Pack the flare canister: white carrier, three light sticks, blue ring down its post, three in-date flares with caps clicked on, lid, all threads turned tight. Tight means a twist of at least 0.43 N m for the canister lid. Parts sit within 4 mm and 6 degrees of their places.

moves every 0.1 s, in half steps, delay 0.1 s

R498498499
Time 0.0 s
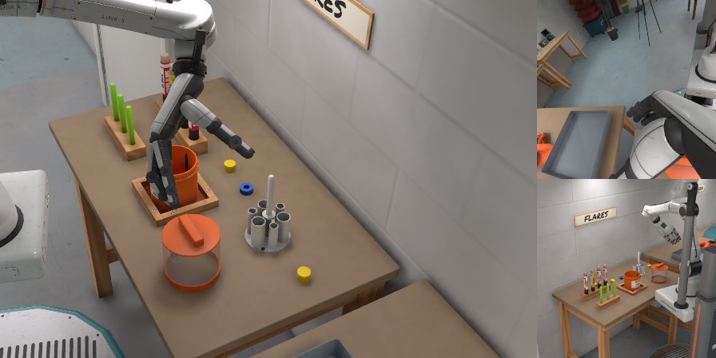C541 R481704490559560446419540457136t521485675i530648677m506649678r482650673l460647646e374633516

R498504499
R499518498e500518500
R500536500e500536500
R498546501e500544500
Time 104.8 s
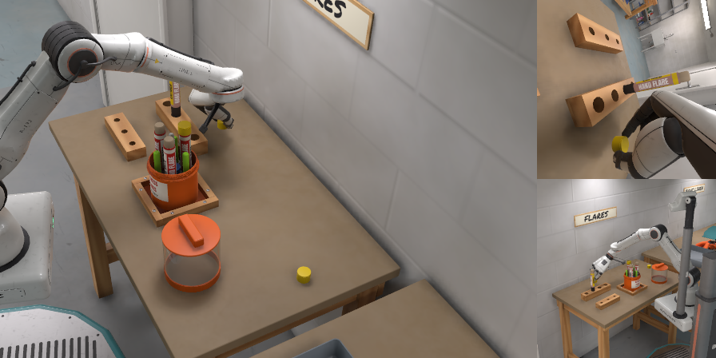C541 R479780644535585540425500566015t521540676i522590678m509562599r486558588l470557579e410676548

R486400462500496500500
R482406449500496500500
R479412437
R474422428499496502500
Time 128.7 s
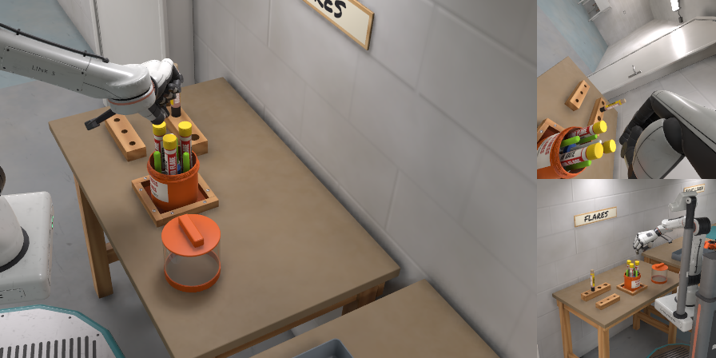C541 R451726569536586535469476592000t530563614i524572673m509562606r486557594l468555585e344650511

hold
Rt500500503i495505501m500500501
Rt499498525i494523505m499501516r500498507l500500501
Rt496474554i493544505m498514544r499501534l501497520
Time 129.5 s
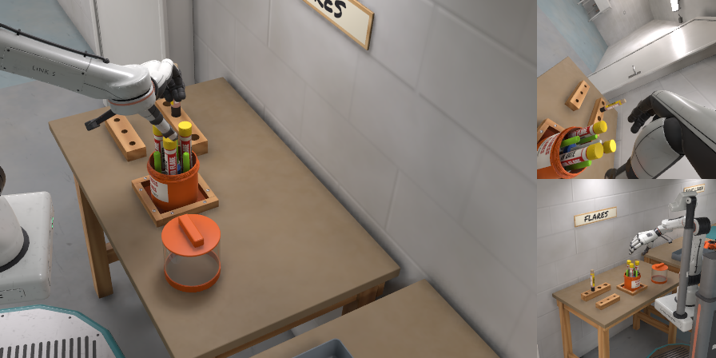C541 R451726569536586535469475592115t522499678i522641675m505628678r482611673l463592653e344650511

Rt499491498i500507498m501511499r500523498l500532492
Rr500507499l501512494
hold
hold
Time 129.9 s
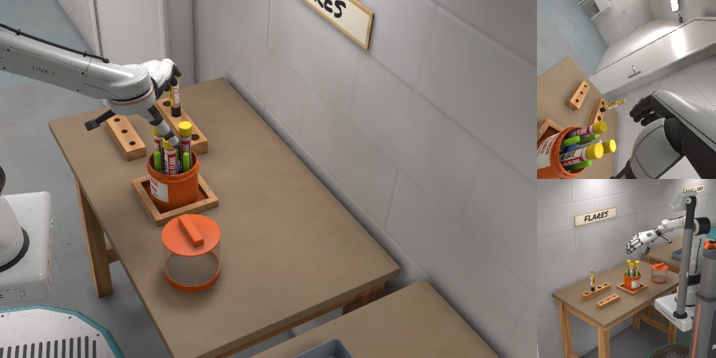C541 R451726569536586535469475592136t521484675i523651673m505649678r482649673l460645647e344650511

hold
Rl500501500
hold
hold
hold
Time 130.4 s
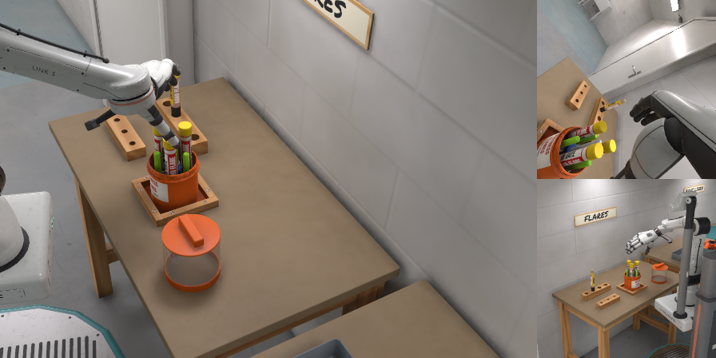C541 R451726569536586535469475592136t521484675i523652673m505649678r482650673l460646647e344650511

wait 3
R500500500t500503501i501495501m501499500l500499501
R508500506506504498500t500512502i503482501m501493500r500494500l500495503
R518500511511510495500t500517502i502478501m501488501r500489500l500491505
R531502518518518490500t500514501i502478501m500487501r500489500l500492504
R539502526521522485500t500510499i502482501m500488500r500489500l500491504
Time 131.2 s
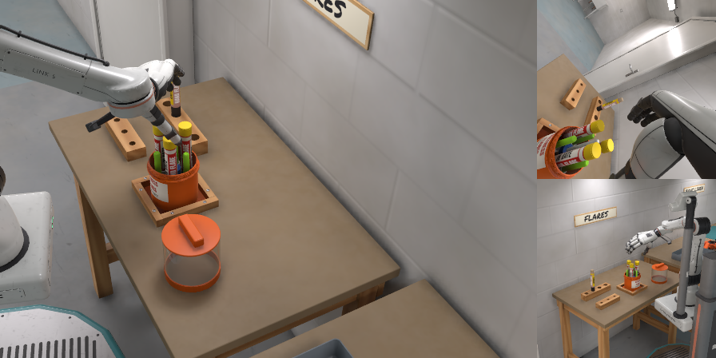C541 R453726570539584537472472592122t521495677i526634674m506642678r482643673l460640650e344650511

R547502530520524483500t500510500i502483502m500489500r500489500l500492503
R554502534520526483500t500511500i501486502m500489500r500489500l501490503
R562502538518528484500t500512500i501488502m500488500r500489500l501490502
R567502540514530483500t500510500i501490501m500488500r500489500l500488501
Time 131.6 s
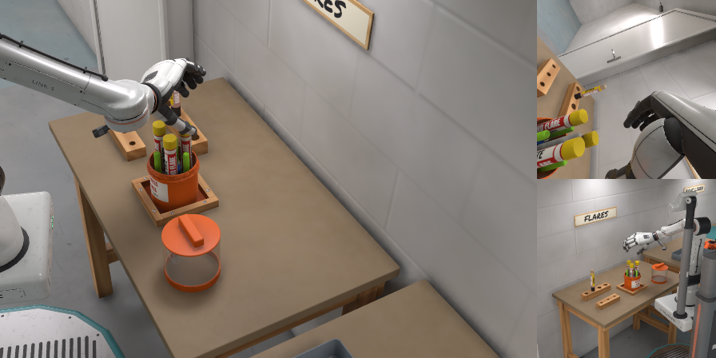C541 R465726577554574541485461591089t521510677i528612676m506627678r483629673l461628654e345650511

R574506536508534485500t500509500i501492501m500488500r500489500l500488500
R574508523502536487500t500509500i501493500m500488500r500488500l500490499
R556510493499534490500t500509500i501498501m500487500r500488500l500490500
R533512463496534495500t500509500i501497501m500487500r500488500l500489500
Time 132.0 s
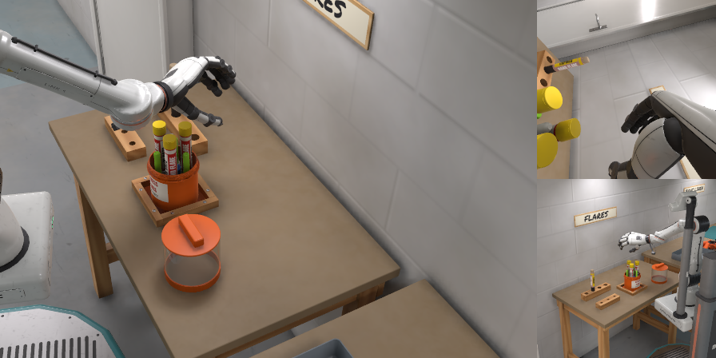C541 R482727584569566529504456590062t521522677i529600677m506611678r483614673l461612655e351649510

R507512441495536497500t500510500m500494500r500488500l500495500
R488512435494536500500t500504500m500495500r500494500l500496500
R476510430490534503500t500504500r500496500l500498500
R473510427490534507500t500502499i500498499m500498499
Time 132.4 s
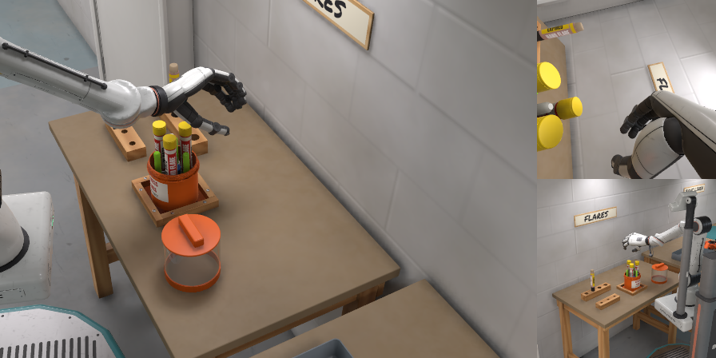C541 R485730572575566508527459587044t521533677i530598678m506600678r483599673l461603655e345650508

R473510425490534514500t500504499m500498499
R471510427491530517500t500502500i500501500m500499500
R478506442494522514500i500501500m500500501
R487502456497516511500m500501500
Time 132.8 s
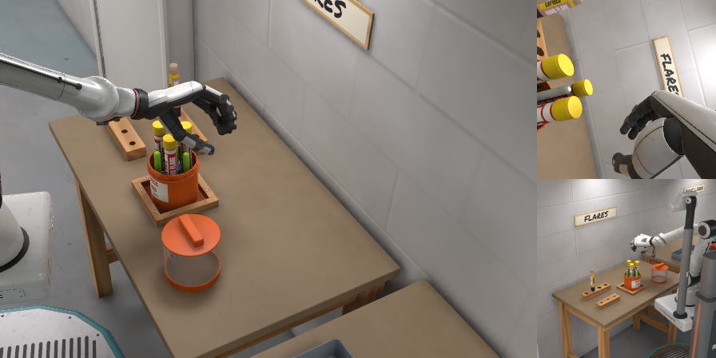C541 R479734556568572486550468580039t521536676i530596678m506597678r483598673l461601655e333653504

R491502465497514509500
R490502467497512511500
R489502466499512511500
R487504450501514516500
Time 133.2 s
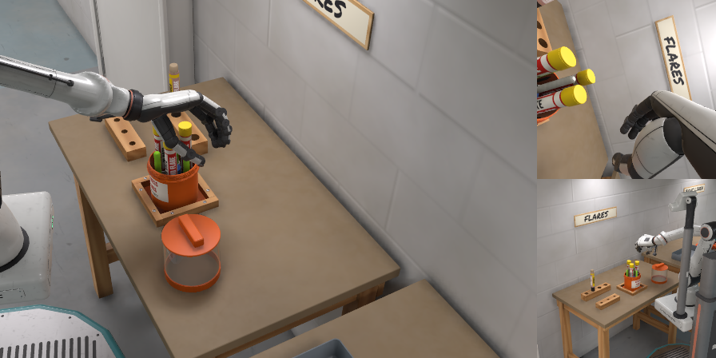C541 R476735547560577478561474575040t521536677i530597678m506597678r483598673l461601655e329654503

R483506432504518526500
R481508424507520531500
R482510426511520530500
R487514429513520528500
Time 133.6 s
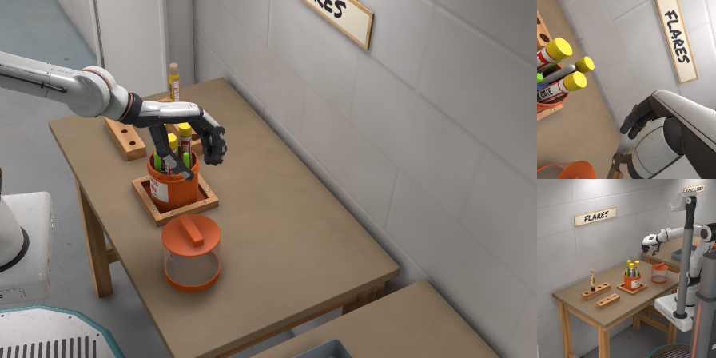C541 R471737535543587474573483566040t521536677i530597678m506598678r483598673l461601655e326655505

R490522434513518528500
R497528442515516529500
R501536449519514528500
R504540457521510527500
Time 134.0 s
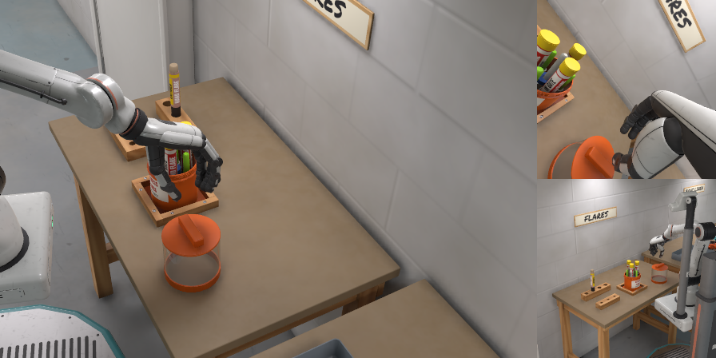C541 R468742522521596481583492555040t521536677i530597678m506598678r483598673l461601655e331653512

R505540463522508525500
R506534473518508519500
R505524482512506513500
R503512491506502505500
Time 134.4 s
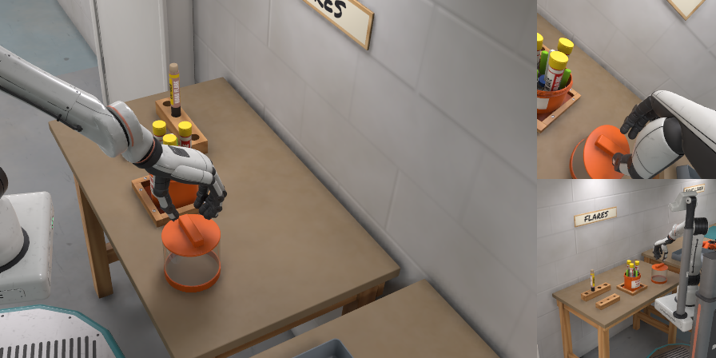C541 R468751515502600497587499548040t521536677i530597678m506598678r483598673l461601655e345650514

hold
hold
hold
hold
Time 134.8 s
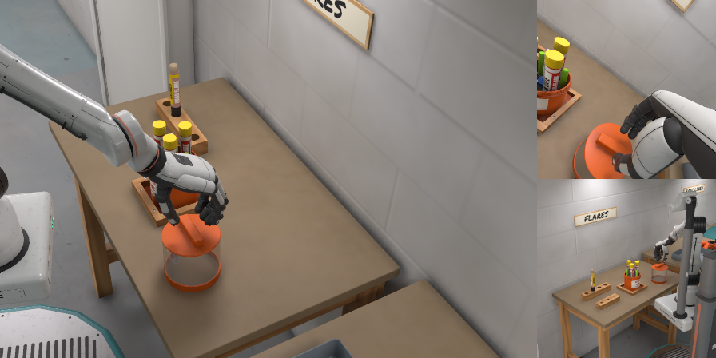C541 R468752515500600500588500548040t521536677i530597678m506598678r483598673l461601655e348649514

hold
R498500501
hold
hold
hold
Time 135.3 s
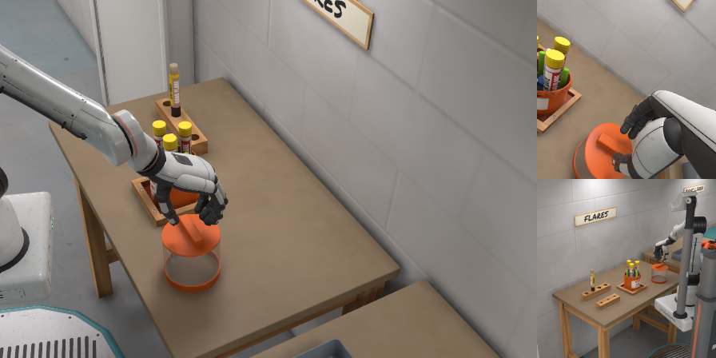C541 R468752515500600500588500548040t521536677i530597678m506598678r483598673l461601655e348649514

R504518501t500505500i500497500m500496500r500494500l500495500
R509538503502498499500
R507548504t500505500i500497500m500496500l500495500
R502540501i500497500m500496500l500497500
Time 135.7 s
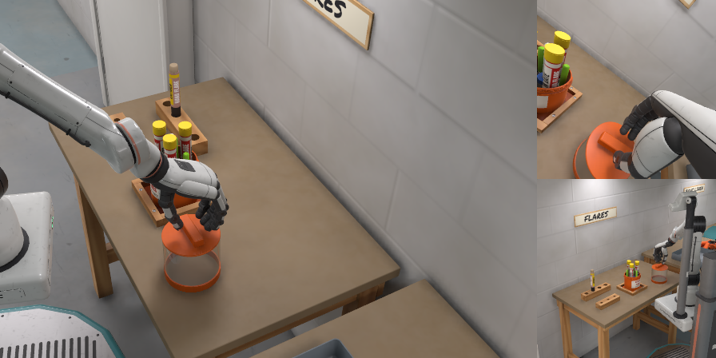C541 R469758515500600500588500548032t522541677i530594678m506594678r483593673l461597655e351649513

R498526501500500500500t500502499i500500501m499500500
R498514499t501510497i500496499m500498499
Rt500499500i500501500m500501500
Rt500506499i500496499m500498500r500495500l500496500
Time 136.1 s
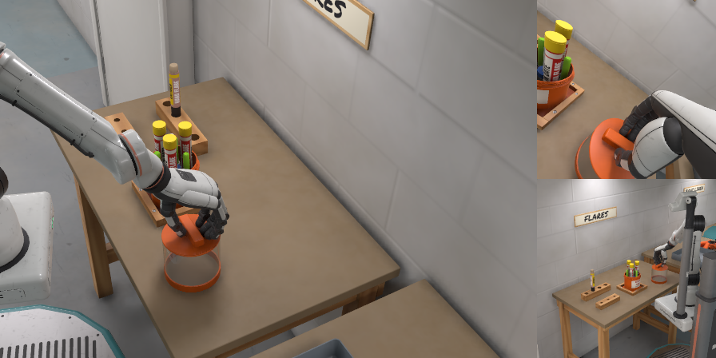C541 R469763515500600500587500548024t522546675i530591677m506592677r483592673l461594655e355649512

Rt501513496i500493498m500496499
R500500500t501516496i500491498m500495499
Rt501518494i499490497m500495498r500495498
hold
